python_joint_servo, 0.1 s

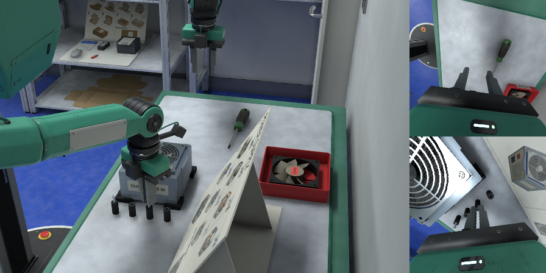R joints 82 54 -99 112 -101 77 1, 524 -256 68, 1 1 -100, 86 -51 1, 8. L joints 94 44 -93 109 92 -88 -25, 552 185 198, 0 0 -100, 100 0 0, 42. Torso joints 679. Base. Camera 859 -1146 795, -19 84 -52, 98 22 0
right.servo_j([1.433, 0.934, -1.730, 1.957, -1.762, 1.342, 0.011])
right.gripper.move(0.008)
left.servo_j([1.636, 0.762, -1.629, 1.897, 1.609, -1.540, -0.435])
left.gripper.move(0.042)
torso.move(0.679)
base.move(0.000, 0.000, 0.000)

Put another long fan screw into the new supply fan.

right.servo_j([1.441, 0.937, -1.724, 1.963, -1.754, 1.352, 0.011])
right.gripper.move(0.000)
